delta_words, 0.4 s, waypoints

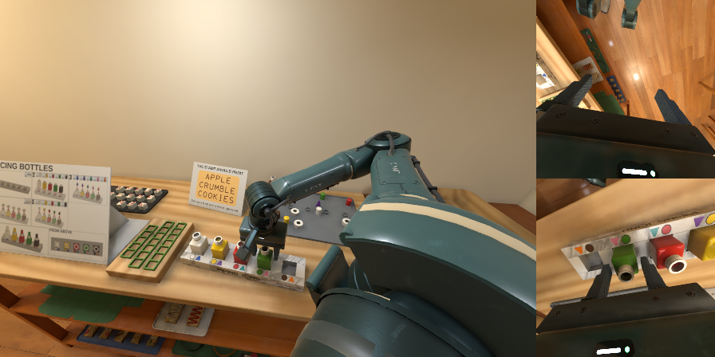R -8 440 318, 3 99 11, -97 0 23, 51. L -318 240 -13, 0 100 0, -67 0 -74, 110. Base. Head -48 31. Camera 519, 0 52 85, 100 0 0

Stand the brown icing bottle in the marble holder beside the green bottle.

R right 3 up 57 away 21 tipaway 0 open 3 L right 0 B500500500
